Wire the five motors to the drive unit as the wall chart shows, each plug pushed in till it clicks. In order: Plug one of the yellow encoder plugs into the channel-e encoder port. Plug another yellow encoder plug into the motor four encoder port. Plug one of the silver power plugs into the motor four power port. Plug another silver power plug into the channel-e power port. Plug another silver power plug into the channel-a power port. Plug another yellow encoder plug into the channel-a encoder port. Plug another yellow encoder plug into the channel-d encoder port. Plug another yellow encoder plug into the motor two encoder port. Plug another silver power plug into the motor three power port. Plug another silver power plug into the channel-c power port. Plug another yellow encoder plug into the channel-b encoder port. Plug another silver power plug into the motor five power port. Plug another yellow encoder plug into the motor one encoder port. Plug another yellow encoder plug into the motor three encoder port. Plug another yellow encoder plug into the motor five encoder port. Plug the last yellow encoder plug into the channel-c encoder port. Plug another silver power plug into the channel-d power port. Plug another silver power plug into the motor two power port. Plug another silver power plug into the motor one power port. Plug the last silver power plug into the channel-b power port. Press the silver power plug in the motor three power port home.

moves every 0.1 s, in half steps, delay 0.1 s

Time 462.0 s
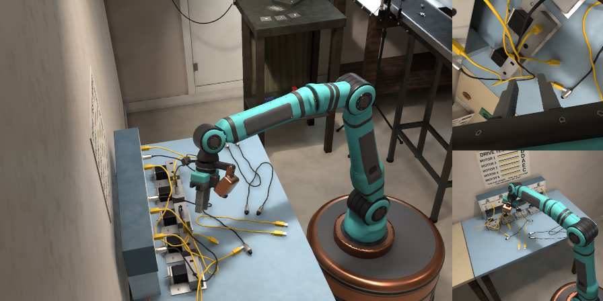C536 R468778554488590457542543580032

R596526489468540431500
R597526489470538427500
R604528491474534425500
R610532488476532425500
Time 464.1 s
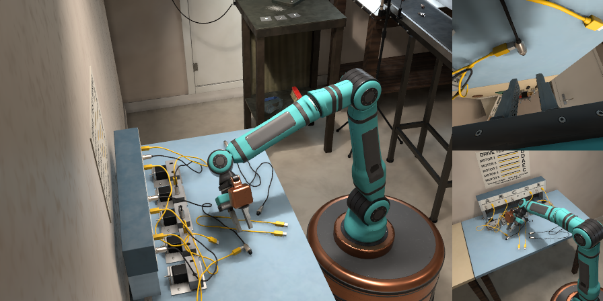C536 R501797551533565431590500544028

R501522503
R502524501
R504524497
R506524492
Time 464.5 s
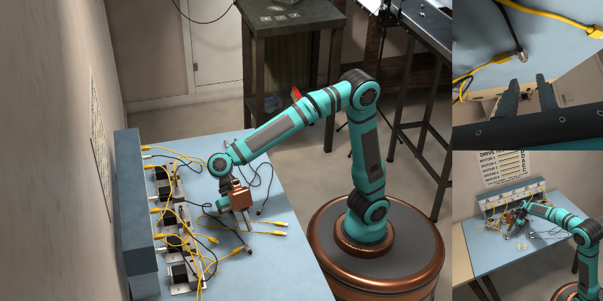C536 R501801552533565431590500544028

R509524486
R510524485
R511522483
R511520481
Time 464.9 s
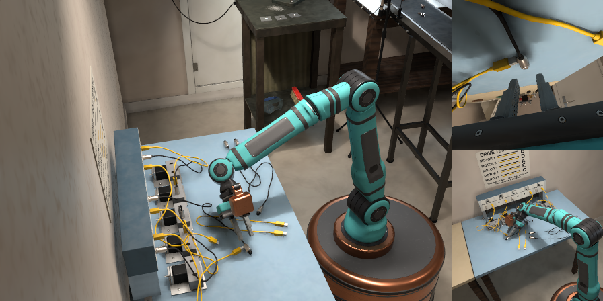C536 R502805550533565431590500544028

R514522476
R517524470
R514524471
R513520477
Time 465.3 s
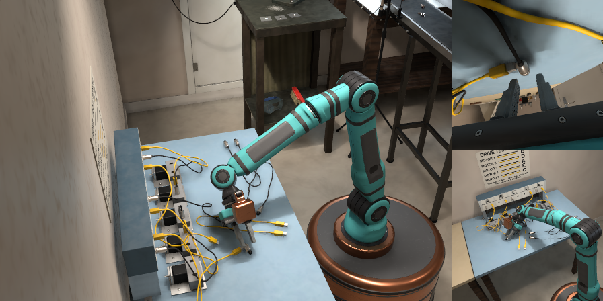C536 R504809546533565431590500544028

R508514488
R504508497
R497504510
R493500519
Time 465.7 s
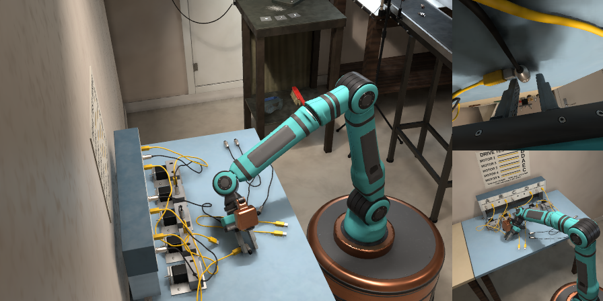C536 R505812543533565431590500544028

R490500526
R490498526
R491500522
R494500517502500501500
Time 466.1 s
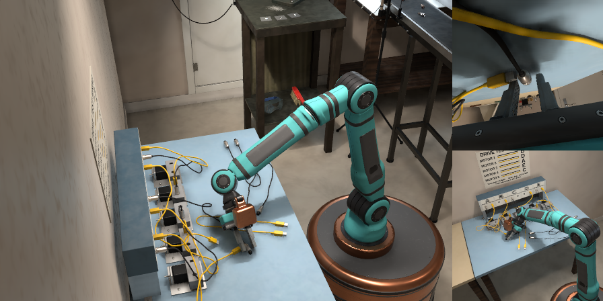C536 R504813546533564431590500544028

hold
hold
hold
hold
